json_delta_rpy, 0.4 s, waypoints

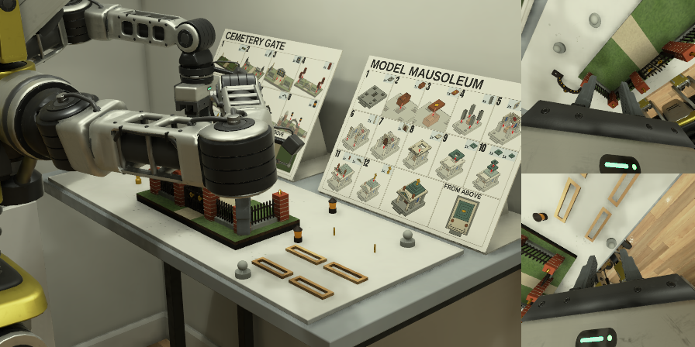R 292 -283 103, 0 0 -100, -64 -77 0, 42. L 442 51 131, -1 0 -100, -86 -51 1, 42. Base. Camera -445 -1271 618, 58 74 -33, 78 -63 -3

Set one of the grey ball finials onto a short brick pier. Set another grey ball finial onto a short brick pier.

{"right": {"position": {"x": -9.0, "y": -2.6, "z": -41.7}, "rotation": {"roll": 0.0, "pitch": 0.1, "yaw": 3.2}}, "left": {"position": {"x": 59.4, "y": 25.3, "z": -9.5}, "rotation": {"roll": 0.4, "pitch": -0.1, "yaw": 29.6}}, "base": {"forward": -0.1, "left": 0.0, "turn_left": 0.0}}
